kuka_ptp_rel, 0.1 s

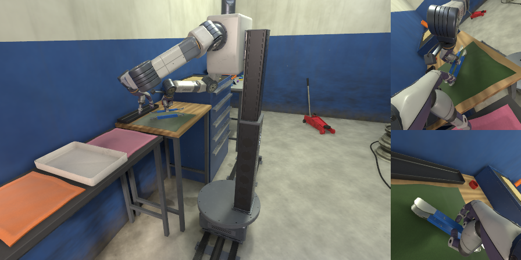R joints 26 -1 -62 86 -14 -110 101, 460 16 886, 0 -1 -100, 68 -73 0, 8, tips 17 30 107, 18 62 108, 7 45 64, -10 43 56, -22 41 51. L joints 46 57 -63 99 98 -61 -62, 467 218 967, 0 0 -100, -2 100 0, 96, tips 15 12 123, 23 -106 124, 6 -106 125, -10 -40 66, -21 -39 60. Torso joints 849. Base. Camera -284 1140 1343, 39 -83 -41, -91 -41 -3

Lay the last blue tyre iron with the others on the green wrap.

R: PTP_REL {A1 0.09, A2 0.00, A3 -0.13, A4 -0.21, A5 0.14, A6 0.14, A7 0.16}
R: GRIP(0.0)
